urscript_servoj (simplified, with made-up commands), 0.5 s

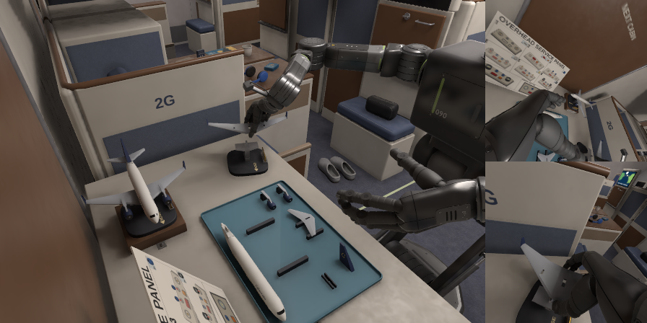R joints 93 50 -92 95 -126 111 -24, 534 -383 131, 38 -11 -92, -32 -95 -2, 61, tips 15 8 124, 24 87 125, 6 82 125, -10 42 57, -22 42 52. L joints 63 35 -13 87 81 -76 78, 592 193 367, 7 -98 -16, -93 -13 34, 96, tips 15 12 123, 21 -106 124, 4 -106 125, -13 -107 122, -28 -104 102. Torso joints 280. Base. Camera 928 464 694, -31 -73 -60, -91 41 -3
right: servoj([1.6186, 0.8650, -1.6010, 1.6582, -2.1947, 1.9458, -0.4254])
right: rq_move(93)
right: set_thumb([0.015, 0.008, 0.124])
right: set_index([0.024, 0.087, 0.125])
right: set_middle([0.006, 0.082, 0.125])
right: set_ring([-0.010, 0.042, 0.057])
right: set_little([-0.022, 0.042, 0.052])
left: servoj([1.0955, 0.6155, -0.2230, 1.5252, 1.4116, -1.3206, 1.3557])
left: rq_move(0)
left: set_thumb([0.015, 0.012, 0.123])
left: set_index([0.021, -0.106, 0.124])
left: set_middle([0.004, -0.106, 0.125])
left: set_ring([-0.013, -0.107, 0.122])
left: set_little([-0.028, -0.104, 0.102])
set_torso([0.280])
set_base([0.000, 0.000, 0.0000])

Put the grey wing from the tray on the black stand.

right: servoj([1.6511, 0.8313, -1.6651, 1.6261, -2.1676, 1.9088, -0.4039])
right: rq_move(132)
right: set_thumb([0.016, 0.015, 0.124])
right: set_index([0.023, 0.081, 0.125])
right: set_middle([0.006, 0.081, 0.125])
right: set_ring([-0.011, 0.043, 0.057])
right: set_little([-0.021, 0.041, 0.052])
left: servoj([1.1040, 0.6156, -0.2238, 1.5232, 1.4120, -1.3241, 1.3586])
set_torso([0.278])
